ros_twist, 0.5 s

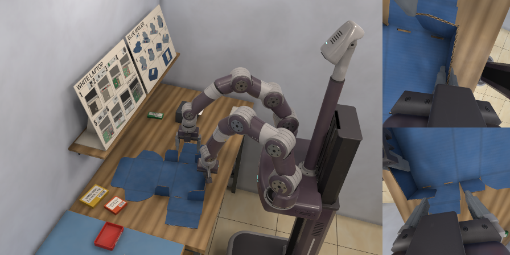R 494 -107 899, -1 -1 -100, 100 5 -1, 90. L 381 -21 828, 2 -34 -94, -100 -6 0, 7. Base. Camera 259 1304 2174, 12 -77 -62, -98 -19 4

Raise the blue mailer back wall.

right_twist: {linear: {x: 0.130, y: 0.005, z: -0.002}, angular: {x: 0.01, y: -0.01, z: 0.00}}
right_gripper: {position: 0.090}
left_twist: {linear: {x: 0.000, y: 0.000, z: -0.009}, angular: {x: 0.00, y: 0.00, z: 0.00}}
left_gripper: {position: 0.000}
cmd_vel: {linear: {x: 0.000, y: 0.000}, angular: {z: 0.000}}
